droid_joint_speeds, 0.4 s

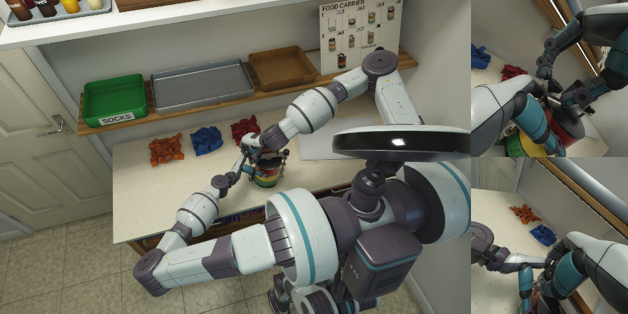R joints 114 17 -112 122 48 -70 96, 531 147 1019, -1 -2 -100, 93 37 -1, 41, tips 22 27 153, 34 89 155, 9 89 155. L joints 29 59 -47 114 137 -14 -11, 526 89 935, -13 -96 -26, -99 13 0, 116, tips 21 11 153, 30 -127 155, 6 -124 155. Torso joints 529. Base. Camera -160 389 2036, 56 -14 -81, -27 -96 -2

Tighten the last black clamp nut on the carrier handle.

[0.08, 0.15, -0.11, -0.04, 0.11, 0.70, -0.83, 0.65, 0.000, 0.000, 0.000, 0.000, 0.000, 0.000, 0.000, 0.000, 0.000, 0.00, 0.00, 0.00, 0.00, 0.00, 0.00, 0.00, 0.15, 0.004, -0.002, 0.002, 0.000, 0.000, 0.000, 0.000, 0.000, 0.000, 0.001, 0.000, 0.000, 0.000]
